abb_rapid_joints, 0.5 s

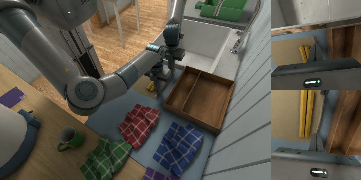R joints 62 17 -94 97 -125 82 -4, 533 -3 33, 10 0 -99, 99 -3 10, 2. L joints 66 36 -100 106 58 -72 -15, 543 162 33, 10 0 -99, 99 -4 10, 2. Torso joints 879. Base. Camera 713 -423 669, -38 46 -81, 85 52 -11
T_ROB_R: MoveAbsJ [61.6,16.6,-93.8,97.5,-124.8,81.7,-3.6], vmax, fine, tool0;
T_ROB_R: g_MoveTo 2.0;
T_ROB_L: MoveAbsJ [66.2,35.6,-99.6,105.7,57.8,-72.3,-14.6], vmax, fine, tool0;
T_ROB_L: g_MoveTo 2.0;
Set_torso [878.7];
Set_base [0.0,0.0,0.0];

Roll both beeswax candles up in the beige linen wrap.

T_ROB_R: MoveAbsJ [60.7,17.6,-97.6,109.8,-139.6,86.8,8.6], vmax, fine, tool0;
T_ROB_R: g_MoveTo 3.0;
T_ROB_L: MoveAbsJ [64.7,38.9,-102.1,119.3,40.2,-76.0,-1.4], vmax, fine, tool0;
T_ROB_L: g_MoveTo 3.0;
Set_base [0.2,0.0,0.0];
